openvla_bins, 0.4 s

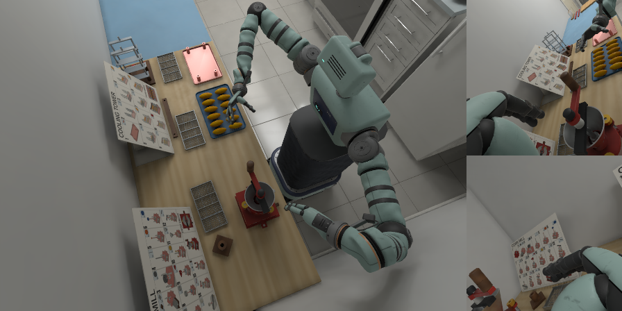R 38 -161 951, 48 83 -27, -88 45 -17, 81, tips 13 -11 103, 18 86 105, 4 90 106. L 201 175 673, -10 24 96, 82 58 -6, 81, tips 13 10 103, 18 -89 104, 3 -90 105. Base. Camera 1047, -3 -39 -92

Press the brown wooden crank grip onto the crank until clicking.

done
